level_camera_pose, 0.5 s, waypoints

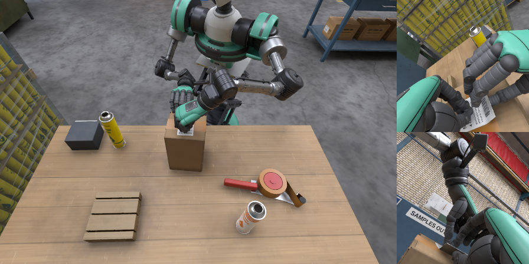R -27 525 488, -2 47 -88, -7 -88 -46, 16, tips 15 30 124, 21 61 125, 4 62 125, -12 62 121, -28 64 109. L -24 536 440, -1 100 0, 99 1 13, 0, tips 15 -43 123, 23 -49 125, 7 -49 125, -10 -42 57, -22 -42 52. Base. Camera 784, 2 78 62, 100 -3 0
R493631372498547412493412454016t500500500i500500500m500500500r500500500l500500500 L494634360499600500599501513000t500500500i500500500m500500500r500500500l500500500 B500500500

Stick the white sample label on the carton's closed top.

R493631375498547412493412454014t500503500i500499500 L494635360499600500599501513000t502488495i498506497m499506497
